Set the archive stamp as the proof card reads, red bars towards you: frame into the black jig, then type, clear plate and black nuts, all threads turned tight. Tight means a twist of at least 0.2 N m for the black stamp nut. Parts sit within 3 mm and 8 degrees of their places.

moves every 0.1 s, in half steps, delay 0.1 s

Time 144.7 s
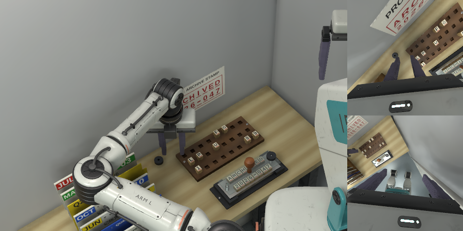C549 R577739476500600500599500490128e620698420 L467824493496600508600503507038e431751423

L454528506504450498500
L472528506502474500500
L490524503500492500500
L500514502
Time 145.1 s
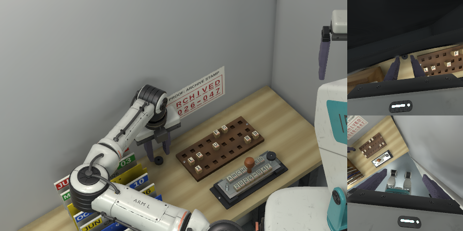C549 R577739476500600500599500490128e620698420 L458829494495599509589500546038e430753420

hold
hold
hold
L498518500
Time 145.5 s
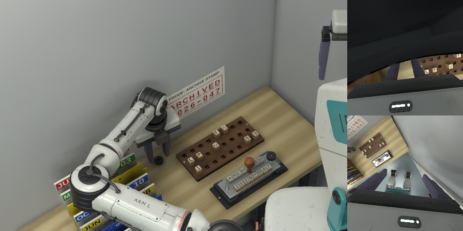C549 R577739476500600500599500490128e620698420 L458831494495599509589500546038e430753420

L498532500
L498532502
L498522502500500500462
hold
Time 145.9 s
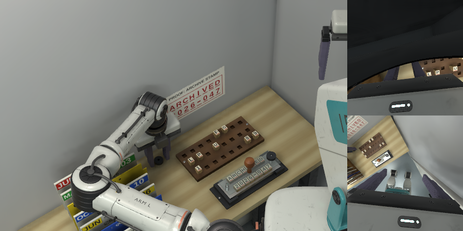C549 R577739476500600500599500490128e620698420 L457836495495599509589500546038e430755421

L500502500
hold
hold
hold
L511484493500490500500
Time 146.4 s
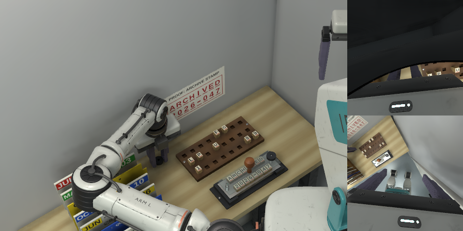C549 R577739476500600500599500490128e620698420 L457837495495599509589500546026e430755421

L528468482500476500500
L558460464500460498500
L582460447498446498500
L593460440498438498500e510478515
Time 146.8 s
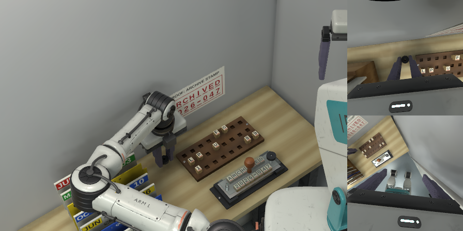C549 R577739476500600500599500490128e620698420 L464832490494599509579499561026e430754421

L599462437498436498500e517474526
L600466435498438498500e522474533
L599468437498438498500e529474541
L587478442498438500500e534474544
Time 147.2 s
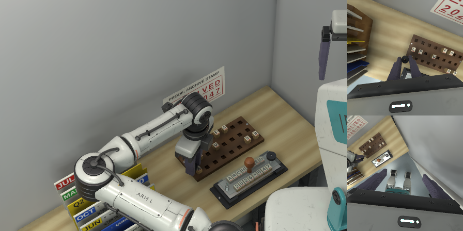C549 R577739476500600500599500490128e620698420 L485823477491599505543499590026e433749425

L570490453498442500500e533478540
L545504470500462500500
L522516485500482498500
L507514495
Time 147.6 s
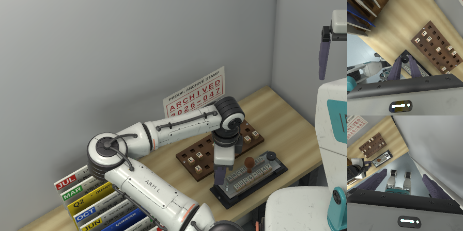C549 R577739476500600500599500490128e620698420 L500821466489599501505500600026e440744434

hold
hold
hold
hold
L512504498
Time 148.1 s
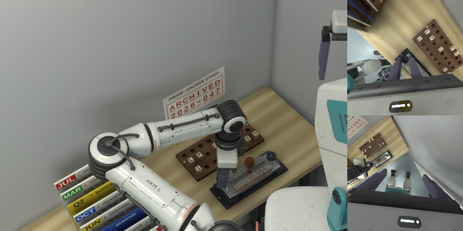C549 R577739476500600500599500490128e620698420 L501822466490600500502500600026e440745434

L522506497500500502500
L520506497
L510506499
L504506499
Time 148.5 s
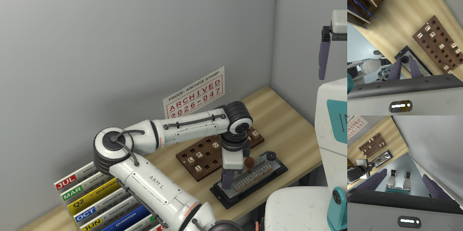C549 R577739476500600500599500490128e620698420 L504823465489599500502500600026e443744437

L500508500
L500506500
hold
hold
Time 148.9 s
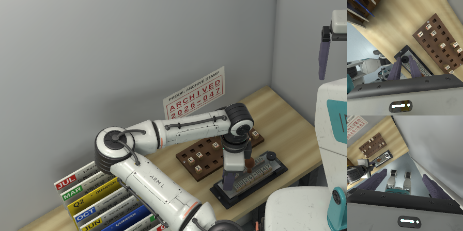C549 R577739476500600500599500490128e620698420 L505825465489599500502500600026e443745438

L500506500
L500510500500500500510
L500508500500500500508
hold
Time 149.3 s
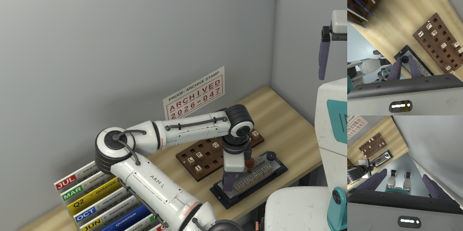C549 R577739476500600500599500490128e620698420 L505826465489599500502500600027e443745438

hold
hold
hold
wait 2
L500498502499500492500
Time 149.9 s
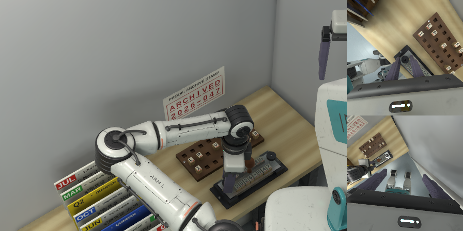C549 R577739476500600500599500490128e620698420 L505826465489599500502500600034e443746438

L500498502500500484500
L498498500500500486500
L500498498499500490466
L502500500
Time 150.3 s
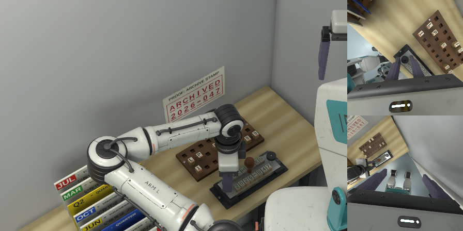C549 R577739476500600500599500490128e620698420 L505826465498600500502500600034e439747433

hold
hold
hold
hold
L500500500500548500500
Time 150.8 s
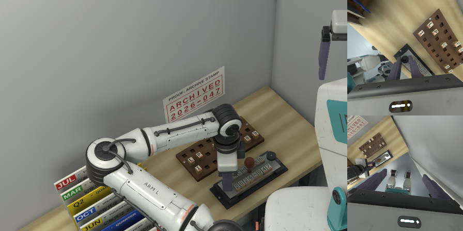C549 R577739476500600500599500490128e620698420 L505826465500600499502501600026e438748433

L500502500500598500500e498500498
L500502500500612500500
L500502500500614500500
L500502500500614498500e498504498
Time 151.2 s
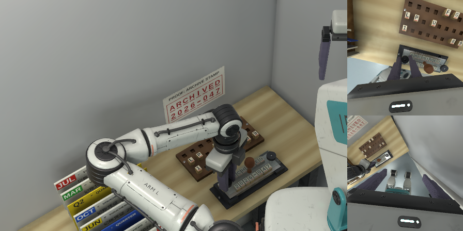C549 R577739476500600500599500490128e620698420 L505826465499600500565501576026e438748433

L500502502500614498500
L500502502500614500500
L500502502500614500500e500498500
L500502502500614498500
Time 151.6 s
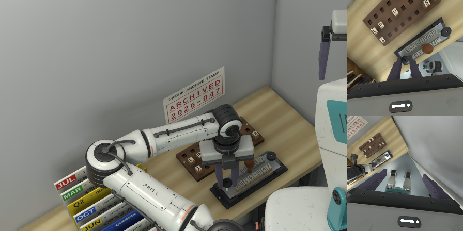C549 R577739476500600500599500490128e620697420 L505826465499600500599501510026e438749433

L500502502500614500500
L500502502500614500500
L500502502500614498500e500498498
L500502500500614498500
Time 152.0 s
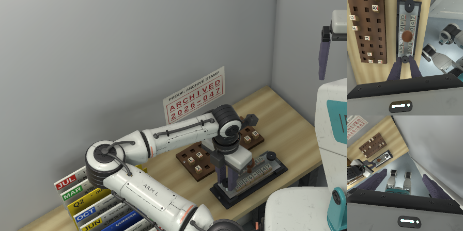C549 R577739476500600500599500490128e620698420 L505826465500600500564500423026e438750432

L500502500500614500500
L502502500500614500500
L502502500500614500500e500498500
L500502500500614500500
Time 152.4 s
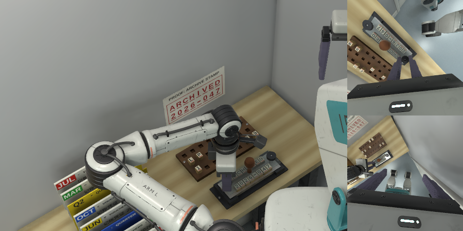C549 R577739476500600500599500490128e620698420 L505826465500600500482500402026e438750432

L500502500498614500500
L500502500498614500500
L500502500500616500500e502498502
L500502500500614500500
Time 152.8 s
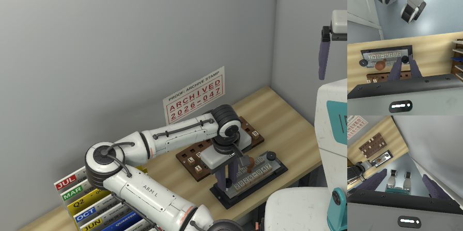C549 R577739476500600500599500490128e620698420 L505826465500600500419500441026e438751432

L500502500500614500500
L500502500500614500500
L500502500500610500500e500500500
L500502500500594500500
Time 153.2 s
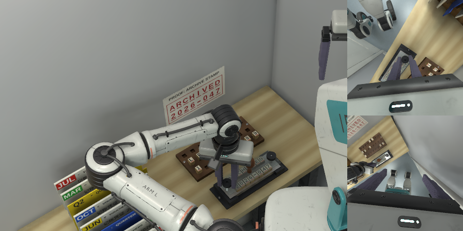C549 R577739476500600500599500490128e620698420 L505826465500600500406500535026e438751432

L500502500500572500510
L500502500500540500508
hold
hold
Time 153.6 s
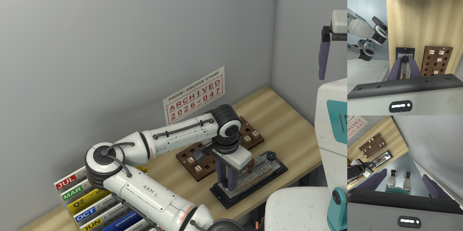C549 R577739476500600500599500490128e620698420 L505826465500600500430500571026e438751432

hold
hold
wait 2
L500498500500454500500
L498498500500408500500e502494500
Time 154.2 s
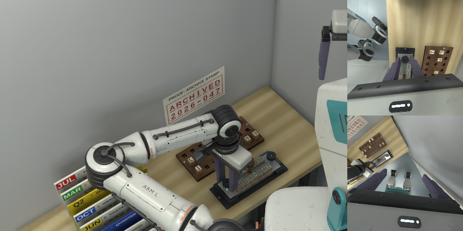C549 R577739476500600500599500490128e620698420 L505826465500600500430500571034e438751432

L498500500500392500500
L500500500500390500500
L500500500500390500500
L500500500500392500500e504492501
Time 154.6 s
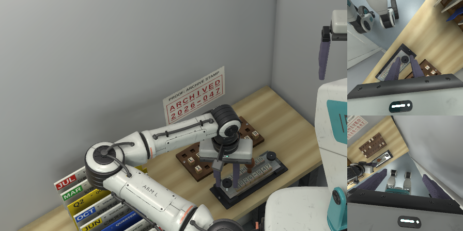C549 R577739476500600500599500490128e620698420 L505826465500600500401500514034e438751432

L500500500500392500500
L500500500500392500500
L500500500498390500500
L500500500500390500500e502494502
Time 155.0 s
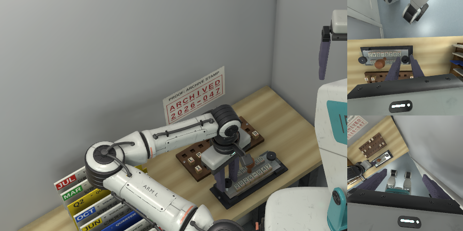C549 R577739476500600500599500490128e620698420 L505826465500600500430500428034e438750432

L500500500500392502500
L500500500500392500500
L500500500500390500500
L500500500500390500500e502492500
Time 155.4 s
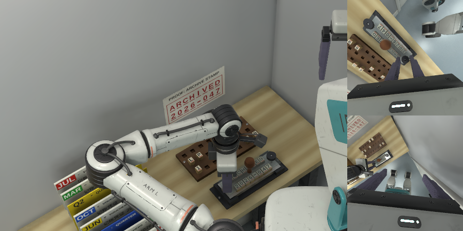C549 R577739476500600500599500490128e620697420 L505826465500600500506500400034e438750432

L502500500500392500500
L500500500500392500500
L500500500500392500500
L500500500500392500500e500496500
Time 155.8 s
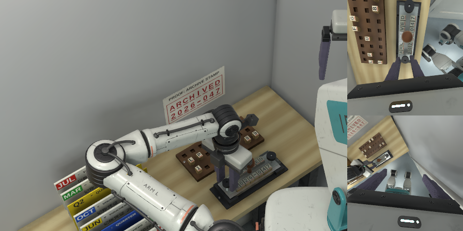C549 R577739476500600500599500490128e620698420 L505826465500600500578500438034e438749432

L500500500500390500500
L500500500500390500500
L500500500500392500500e500496500
L500500500500392500500
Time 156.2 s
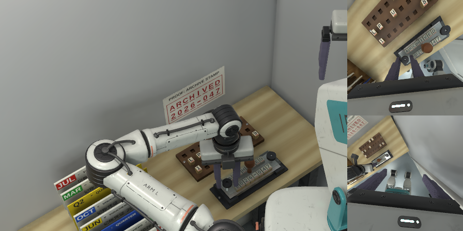C549 R577739476500600500599500490128e620698420 L505826465500600500600500506034e438749432

L500500500500390500500
L500500500500394500500e498498498
L500500500500410500500
L500500500500430500466
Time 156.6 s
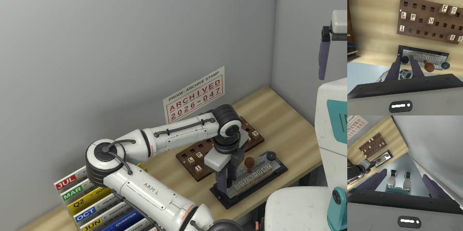C549 R577739476500600500599500490128e620698420 L505826465499600500555500583034e438748432

L500500500500462500500
L500500500500488500500
hold
hold
